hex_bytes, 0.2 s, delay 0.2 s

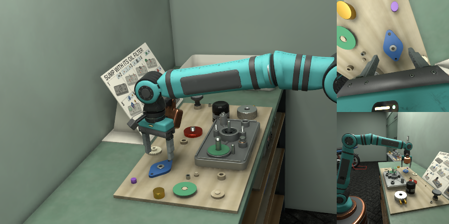R -97 713 1281, 0 100 0, -79 1 61, 82. Camera 788, -4 41 91, 100 10 0

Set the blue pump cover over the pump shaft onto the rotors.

80080080080080080040D
